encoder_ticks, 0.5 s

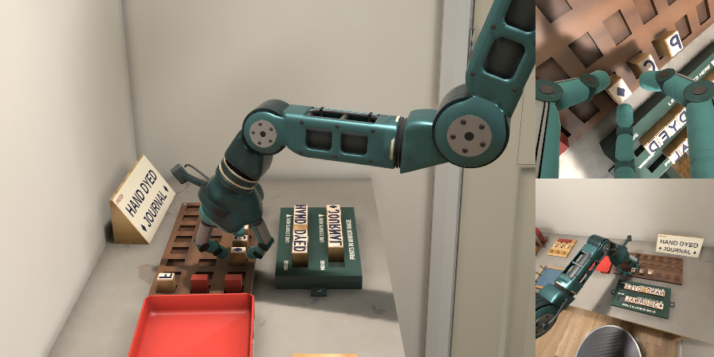R joints 38 11 82 3 -58 125, 388 -323 47, -19 -46 -87, -97 -6 25, 35, tips 0 -26 153, 22 13 152, -22 13 153. Torso joints 781. Camera 713 736 601, -31 -87 -37, -94 35 -3
2478,2168,2985,2080,1383,3470,35,0,-26,153,22,13,152,-22,13,153,781

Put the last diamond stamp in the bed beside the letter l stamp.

2478,2170,2968,2082,1398,3468,8,0,-16,150,12,7,149,-11,7,149,781
